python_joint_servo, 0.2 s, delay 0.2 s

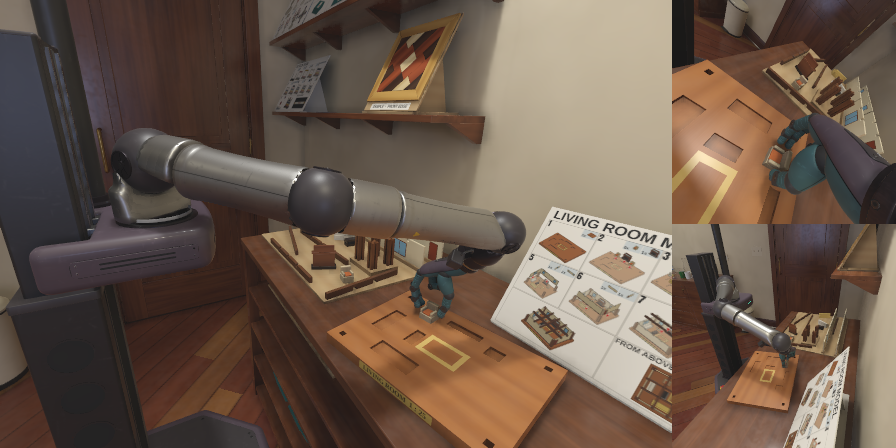R joints 53 95 77 42 -50 93 -115, 567 -235 54, -2 0 -100, -20 98 0, 40, tips 15 19 125, 24 74 125, 6 75 125, -10 41 59, -22 40 53. Torso joints 695. Base. Camera 71 -690 460, 46 83 -32, 88 -48 2
arm.servo_j([0.919, 1.660, 1.336, 0.729, -0.869, 1.632, -2.008])
arm.gripper.move(0.040)
arm.move_thumb(0.015, 0.019, 0.125)
arm.move_index(0.024, 0.074, 0.125)
arm.move_middle(0.006, 0.075, 0.125)
arm.move_ring(-0.010, 0.041, 0.059)
arm.move_little(-0.022, 0.040, 0.053)
torso.move(0.695)
base.move(0.000, 0.000, 0.000)

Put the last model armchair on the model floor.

arm.servo_j([1.009, 1.583, 1.397, 0.985, -0.854, 1.574, -1.799])
arm.gripper.move(0.042)
arm.move_thumb(0.015, 0.018, 0.125)
arm.move_index(0.024, 0.075, 0.125)
arm.move_middle(0.006, 0.076, 0.125)
arm.move_ring(-0.010, 0.041, 0.063)
arm.move_little(-0.021, 0.040, 0.057)
torso.move(0.702)
